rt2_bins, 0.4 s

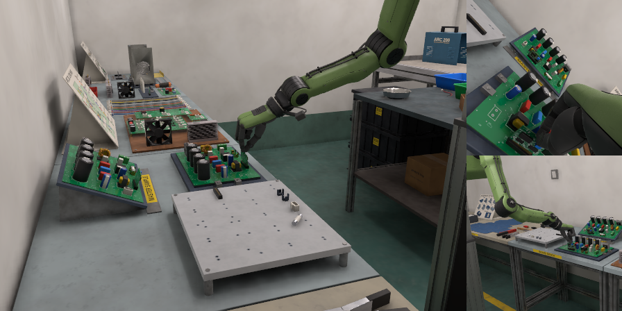R 437 -387 30, 20 -27 -94, 98 -2 21, 0, tips 15 44 123, 18 50 124, 7 44 65, -10 42 58. Base. Camera 796 728 414, -26 -91 -33, -96 28 -2

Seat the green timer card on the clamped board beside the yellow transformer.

0 128 129 131 128 128 128 255 128 130 127 129 126 127 128 128 127 128 128 127 128 128 128
